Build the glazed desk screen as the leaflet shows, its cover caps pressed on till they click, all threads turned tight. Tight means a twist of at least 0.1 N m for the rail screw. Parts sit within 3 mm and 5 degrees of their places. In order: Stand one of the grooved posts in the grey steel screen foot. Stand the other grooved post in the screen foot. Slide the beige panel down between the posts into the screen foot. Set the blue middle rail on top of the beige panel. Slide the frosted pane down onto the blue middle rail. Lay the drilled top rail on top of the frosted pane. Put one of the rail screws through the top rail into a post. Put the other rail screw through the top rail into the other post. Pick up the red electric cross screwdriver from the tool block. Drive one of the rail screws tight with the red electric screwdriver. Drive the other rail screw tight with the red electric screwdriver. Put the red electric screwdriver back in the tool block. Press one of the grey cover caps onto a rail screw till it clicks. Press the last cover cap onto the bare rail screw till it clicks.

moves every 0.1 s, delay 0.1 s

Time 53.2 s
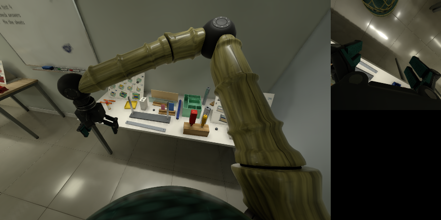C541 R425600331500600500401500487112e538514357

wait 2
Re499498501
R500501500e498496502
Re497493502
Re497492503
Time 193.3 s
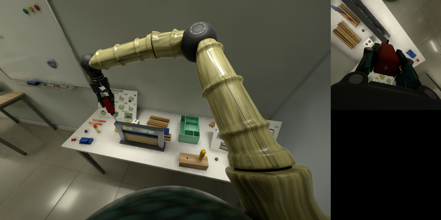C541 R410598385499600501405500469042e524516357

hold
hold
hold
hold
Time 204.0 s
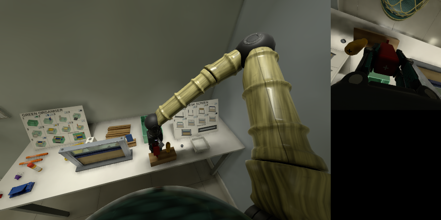C541 R482654342500600500403500475042e576523360

hold
R500500500500500499516
hold
hold
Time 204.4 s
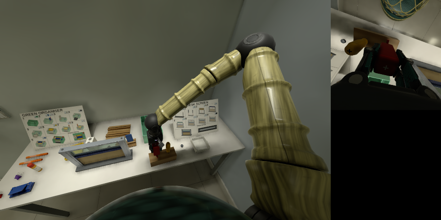C541 R482654342500600500403500475043e576523360

R500500500500500500500
hold
hold
hold
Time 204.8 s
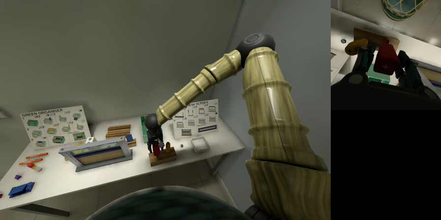C541 R483655343500600500403500475058e576524360

R499490499
R499479499
R500469499
R502463501
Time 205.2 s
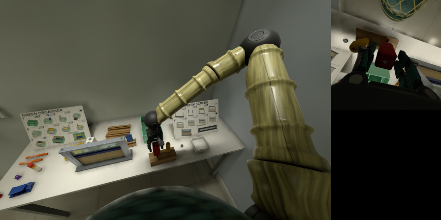C541 R483649342500600500403500475058e577521359

R510463507500501500500
R520468513500503500487
R533481520499504500500
R543494525499505500500
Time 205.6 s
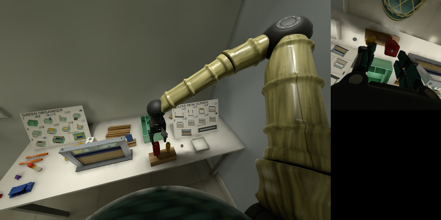C541 R489634346500600500403500478053e588513352

R547504528500506500500
R547510529500506499500
R545515528500506499500
R543520527501505499500
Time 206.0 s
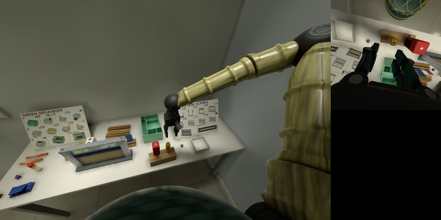C541 R508636358499600499401499486045e609517344

R540528524501505499500
R536535522500505499500
R529542518500504499500
R523547515
